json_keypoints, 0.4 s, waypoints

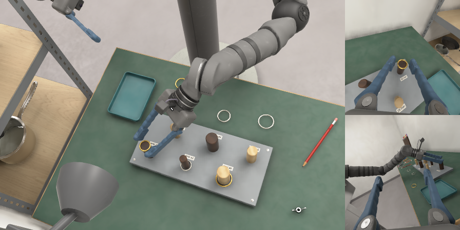R 327 -230 225, 54 84 -7, 80 -54 -28, 124. L 664 -144 98, 44 -69 -57, -85 -53 0, 42. Camera 1005 64 1036, -41 -13 -90, 2 99 -15
{"right": {"points": [261.8, -330.4, 232.7, 269.2, -191.1, 244.5, 384.0, -268.4, 204.6]}, "left": {"points": [611.3, -60.9, 166.9, 637.5, -160.8, 98.2, 690.3, -127.6, 98.5]}}

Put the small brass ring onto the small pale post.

{"right": {"points": [261.8, -330.3, 232.7, 269.3, -191.0, 244.5, 384.1, -268.3, 204.6]}, "left": {"points": [611.9, -61.0, 167.7, 644.7, -156.2, 98.6, 683.1, -132.1, 98.5]}}
